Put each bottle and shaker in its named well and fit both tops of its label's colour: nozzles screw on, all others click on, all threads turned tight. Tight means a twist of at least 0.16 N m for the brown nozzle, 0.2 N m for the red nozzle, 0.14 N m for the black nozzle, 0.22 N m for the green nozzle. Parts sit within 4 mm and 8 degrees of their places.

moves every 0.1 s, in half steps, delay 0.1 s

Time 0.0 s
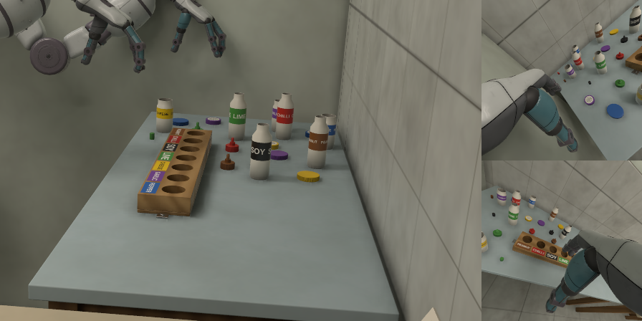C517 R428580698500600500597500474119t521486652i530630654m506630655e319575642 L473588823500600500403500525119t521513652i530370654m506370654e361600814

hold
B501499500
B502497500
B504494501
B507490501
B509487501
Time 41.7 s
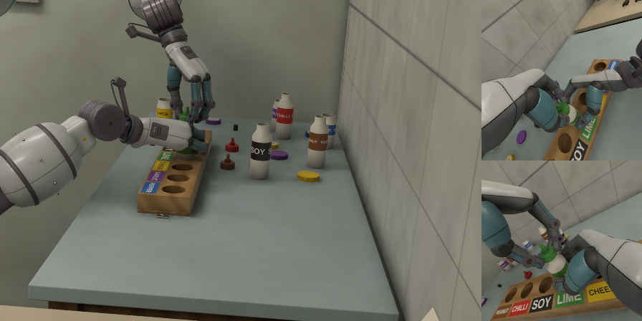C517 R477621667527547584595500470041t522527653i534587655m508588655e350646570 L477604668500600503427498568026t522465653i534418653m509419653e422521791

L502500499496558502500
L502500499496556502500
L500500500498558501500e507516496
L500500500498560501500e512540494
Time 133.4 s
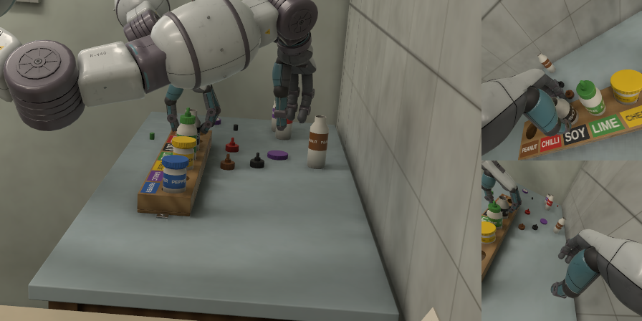C517 R532587607500600500542500591064t522516654i534600655m509600655e425566543 L479614688502600499400501491052t521478653i534406655m509406654e421524792

R496520552i500494500m500495500 L501454502
R492528572500496500500t500505500i500495500m500495500 L501448506500502500500
R491534586500494500500t500504500i500495500m500495500 L503448523
R492538592502494499500t500504500m500495500 L506452546500504500500i500501500e446492544
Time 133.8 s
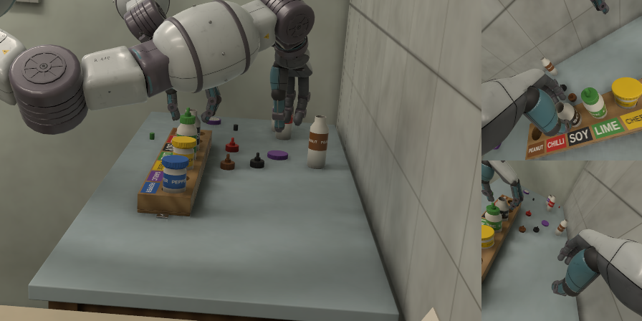C517 R531591617500600500541500591052t522521654i534594655m509594655e427569547 L479606688502600499400502492052t521478653i534406655m509406654e418522794

R492538597502494499500t500500499i500499500m500499500 L509456570500506500500e422504559
R490538598t500505499i499498500m500497499 L510458588500506500500e407518564
R490540598500496500500t499501500i500499500m500499500 L511462598501506502500e402528563
R490538598502494499500t500502500m500498500 L513462599500508500500e401534556
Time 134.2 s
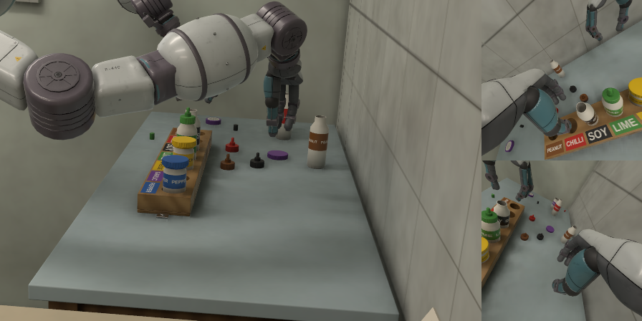C517 R529598634500600501537499593046t522524653i534590655m509591655e429573557 L480597699502600500400502495052t521478653i534407655m509406654e402523804

R490542598502494499500t500506499i500497499m500497499 L512464597500508500500e407536546
R491540595502494499500t500501500i500501500m500501500 L513462595500506500500
R491536595502494499500t500499500 L512464588500506500500
R492538597501494497500e510510558 L510472580500506500500
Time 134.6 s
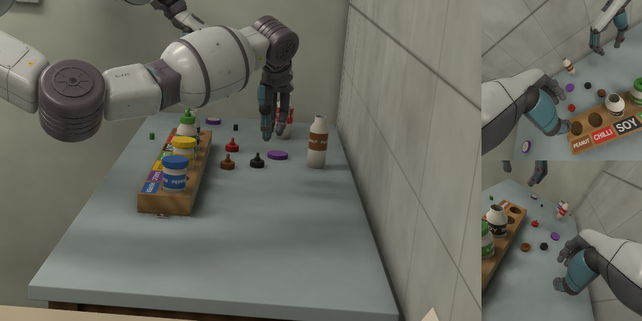C517 R526607657500600502533498594038t522529652i534588654m509588654e431578569 L482588723501600500400501501051t521478653i534407655m509406654e382530814

R492540597499494498500 L508486563
R492540597500496500500 L506504542502502499500
R490542593502496499500e513490552 L502514521
R492540588502494499500e519466535
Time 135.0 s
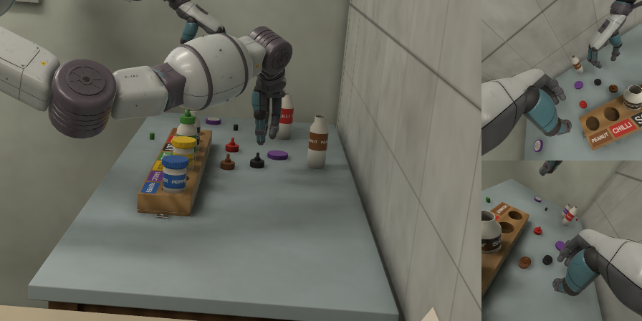C517 R524616678500600501529499596043t521526653i534590654m509590654e433580583 L483585737501600500400501504051t521478653i534407655m509406654e371535817

R494536566e517460525 L500500500500500500500
R494536541502498499500e511474517
R500528518502498499500e505486504
R500514504e503496501
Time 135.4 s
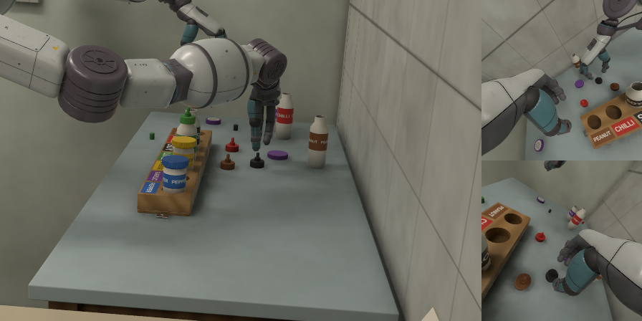C517 R522624693500600502526498596043t521526653i534590654m509590654e436573590 L483586738501600500400501504051t521478653i534407655m509406654e370535817

hold
hold
hold
R500514500e500496496
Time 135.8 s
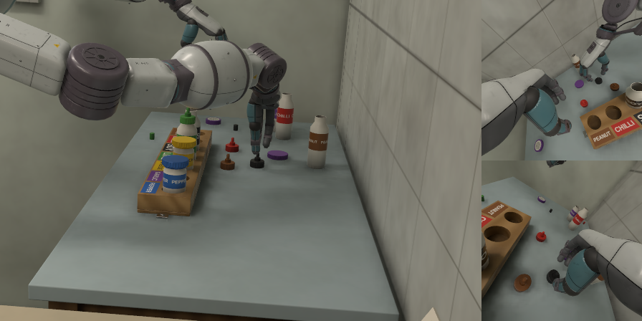C517 R522626693500600502526498597043t521526653i534590654m509590654e436572590 L483586738501600500400501504051t521478653i534407655m509406654e371536817

R500530500499502498500e503490492
R499540498e503490494
R499540498e501492497
R499532498e502494499
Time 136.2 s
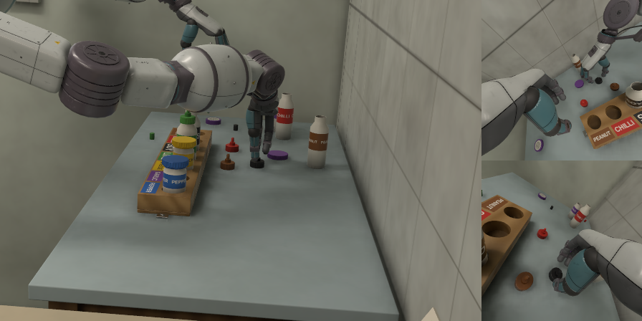C517 R522631693501600502526498596043t521526653i534590654m509590654e436571589 L483586738501600500400501504051t521478653i534407655m509406654e371536817

R500522500e503496501
Re501498502
R500502500
hold
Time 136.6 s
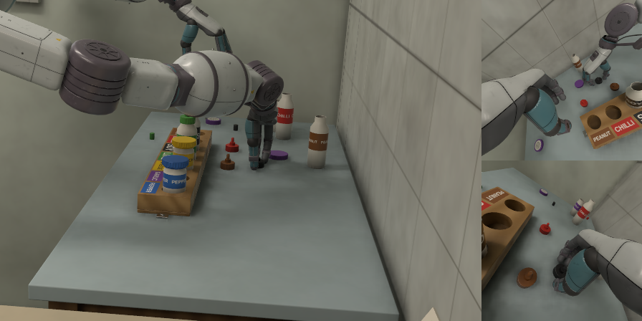C517 R522636693501600502527498596043t522526653i534590654m509590654e437570589 L483586738501600500400501504051t521478653i534407655m509406654e370536817

Rt500501500i500499500m500499500
Rt500505500i500495500m500495500
Rt500508500i500492500m500492500
Rt500511500i500489500m500489500
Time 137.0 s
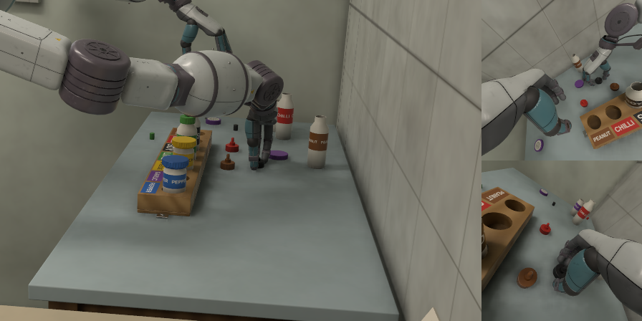C517 R522636693501600502527498596041t522527653i534589655m509589654e437570589 L483586738501600500400501504051t521478653i534407655m509406654e371535817

Rt500501500i500499500m500499500
Rt500504499i500499499m500499499
Rt501509498i499498499m500498498
Rt501510498i499496499m500496498
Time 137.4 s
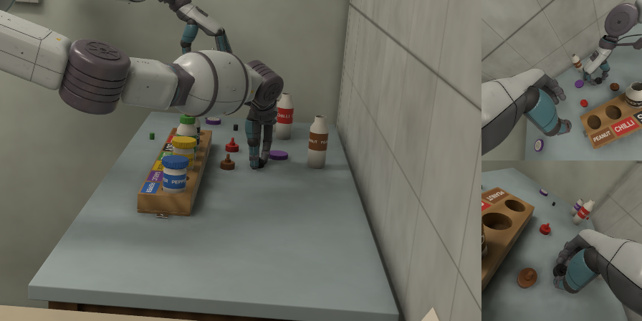C517 R522636693501600502527498596031t522532653i534583655m509583654e437570589 L483586738501600500400501504051t521478653i534407655m509406654e370535817

R500498500t501510498i499495499m500495499 L502502499t500501500i500498500m500498500
R500482500i499494499m500494499 L502506495494502501500t500505500i500495500m500495500
R500460500 L501512488488506502500t500506500i500493500m500494500
R496436500499500503500t500510498 L500516482480508501500
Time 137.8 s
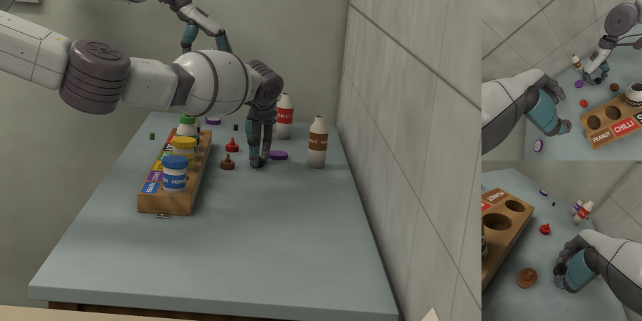C517 R522635693501600502527498596028t522534653i533583654m509583654e437569589 L483587737501600499400501505054t521479653i534405655m509404654e371535817

R488422499497500504500e515444481 L500522478474510502500
R481412499497500504500e516432474 L500526473471512504500
R469408496497500506500e510438468 L501528472469514505500
R453414495497500506500e506450463 L502530470466514504500
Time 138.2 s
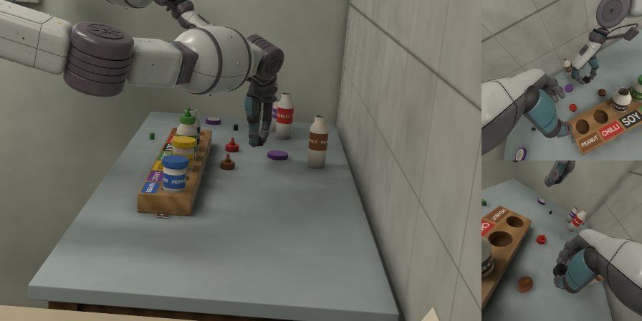C517 R520619693500600501527499596028t522534653i533582654m509582654e439559585 L484591732498598482401501512064t521484653i534400655m509400654e368537817

R441424495497500506500e502452456 L502532470465514507500
R427436495497500506500e498460454 L501530468463514508500
R418448493495500507500e493470452 L501532468464512510500
R415462493495500507500e492476455 L504532469466512509500
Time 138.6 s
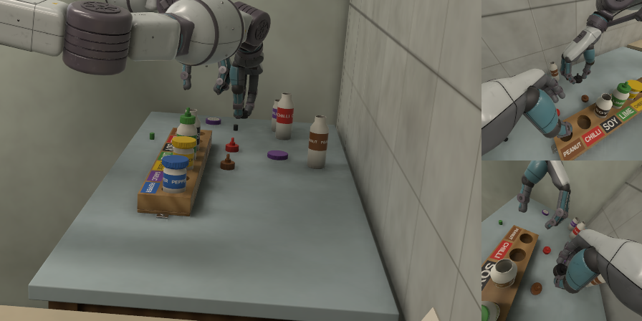C517 R507603692496600498527503596028t522534653i533582654m509582654e440549575 L484597724491591459403501523064t521484653i534400655m509400654e369537817

R419474492497500506500e492480459 L505532470469512509500
R433488492498500505500e493488465 L504532473469512509500
R445490495498500505500e494492476 L503528471472512510500
R451498496e495496482 L504528473474510511500
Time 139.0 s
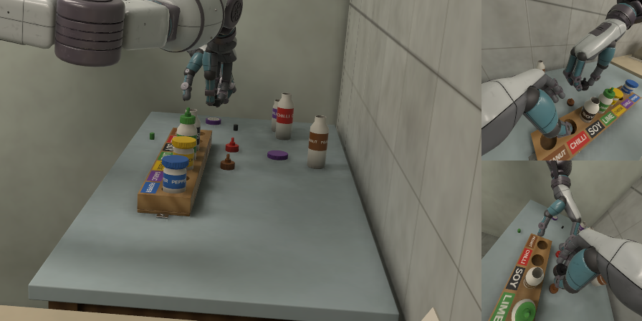C517 R491596690494600495527507596028t522534653i533582654m509582654e439544566 L484603716481578441405501532064t521484653i534400655m509400654e376535816

R453504497498500505500e493498483 L505524475476510510500e544498486
R462514497 L503524476476510510500e541510483
R474520498 L500524475476510510500
R488516499 L501522477480508508500
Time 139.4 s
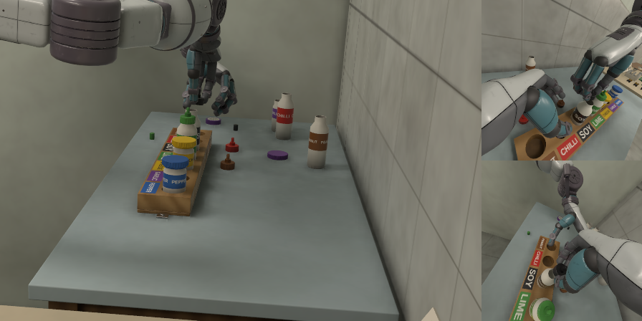C517 R481597689491599494527508596028t522534653i533582654m509582654e437544562 L484607711471566431408501539064t521484653i534400655m509400654e385534813

L505514484485504506500
L503510489489504506500e514518493
L499510489491504505500e512526494
L499510489493504504500e506530495
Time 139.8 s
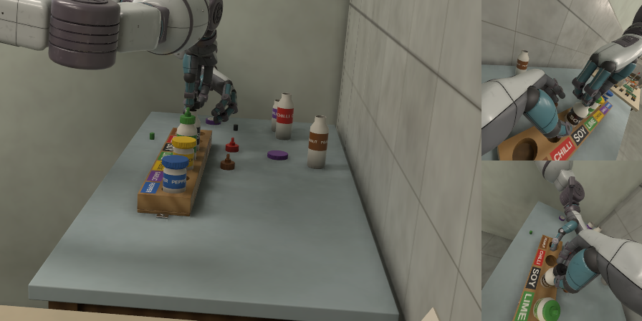C517 R480599688491599494527509596028t522534653i533582654m509582654e437545562 L485610707464555425410501544064t521484653i534400655m509400654e391538810

L501506488493504504500e504528495
L502512490491504505500e503538494
L500518491490504507500e503542494
L503512489488504506500e507542492
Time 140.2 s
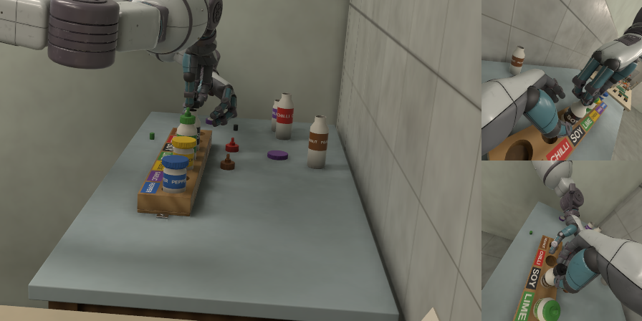C517 R479599688490599494527509596028t522534653i533582654m509582654e437545562 L484612704460550423411501546064t521484653i534400655m509400654e392544809

L499518485488504506500e508550489
L502514483488504506500e505550488
R500498500 L502514486489506508500e509546486
L500514487489506508500e510542486
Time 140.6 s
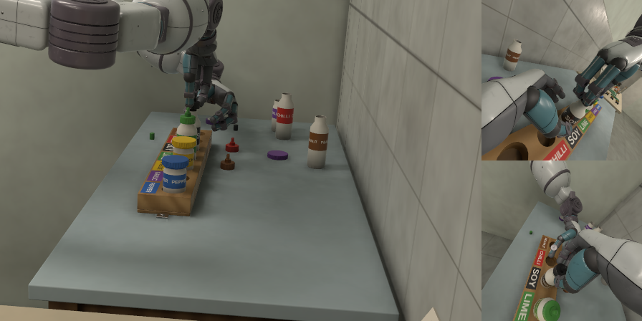C517 R479599688490599494527509596028t522534653i533582654m509582654e437545562 L485614702457543421413501549064t521484653i534400655m509400654e394554807

L502512486489504506500e509538486
L501512488489504506500e507534487
L500510491491504505500e505530488
hold
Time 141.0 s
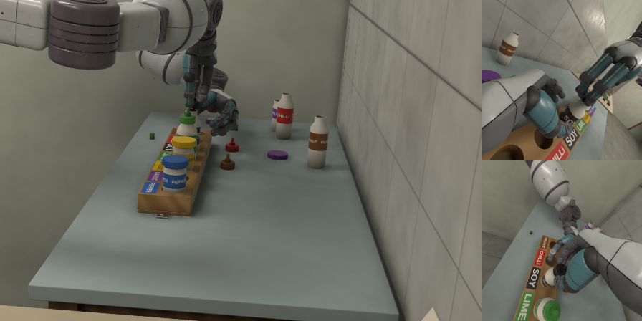C517 R479599688491599494527509596028t522534653i533582654m509582654e437545562 L485617699451533419415501552064t521484653i534400655m509400654e396562804

hold
hold
hold
R499504498497498499500 L494506488
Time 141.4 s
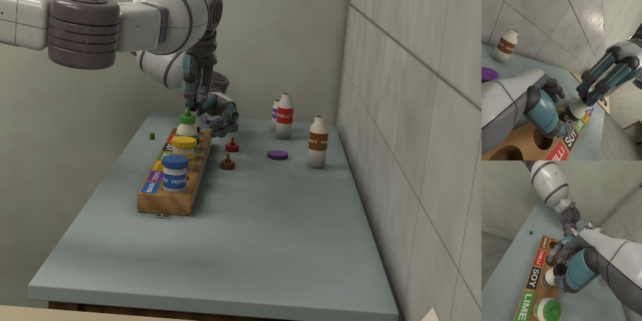C517 R479599688490599494527509596028t522534653i533582654m509582654e437545562 L485617698450531419415501553064t521484653i534400655m509400654e396564804

R497508499496498497500 L484512474501502502500e495520496
R496512497 L478514466e493530495
R495512496501500497500 L477514465e491530496
R495510496505500493500 L481510472500502500500e494522497
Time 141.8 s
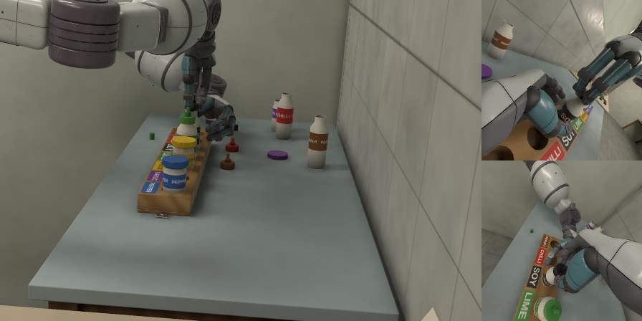C517 R479600688492599492526510596028t522534653i533582654m509582654e437545562 L482619694449531420416501554064t521484653i534400655m509400654e395567803

R495506496510500486500 L487506480e495516496
R495508496512500485500 L494504489e496508497
R496508497510500488500 Le497504499
R497506499506500495500
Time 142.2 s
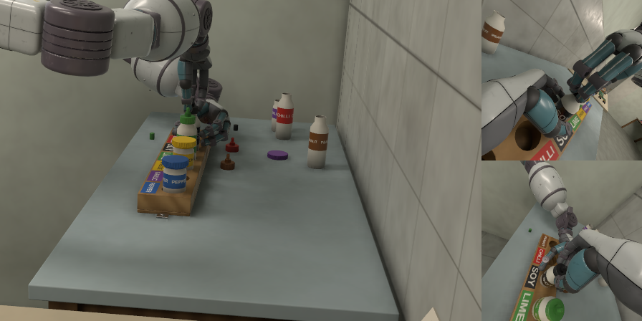C517 R478602687500600498527502596028t522534653i533582654m509582654e435548556 L479621689448531420416501555064t521484653i534400655m509400654e394571802

hold
hold
Lt500496500i500502500m500502500
Lt500493500i500505500m500505500
